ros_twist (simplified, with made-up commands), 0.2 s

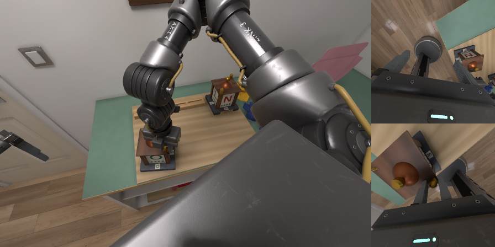R 355 -131 173, 0 0 -100, -77 -63 0, 27. L 375 185 361, -1 0 -100, 46 -89 0, 110. Base. Head -36 53. Camera 110 -43 659, 48 -35 -80, -59 -81 0

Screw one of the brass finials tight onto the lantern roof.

right_twist: {linear: {x: -0.002, y: -0.001, z: -0.002}, angular: {x: -0.02, y: 0.00, z: 1.43}}
right_gripper: {position: 0.027}
left_twist: {linear: {x: 0.000, y: 0.000, z: 0.000}, angular: {x: 0.00, y: 0.00, z: 0.00}}
left_gripper: {position: 0.110}
cmd_vel: {linear: {x: 0.000, y: 0.000}, angular: {z: 0.00}}
head: {pan: 0.00, tilt: 0.00}
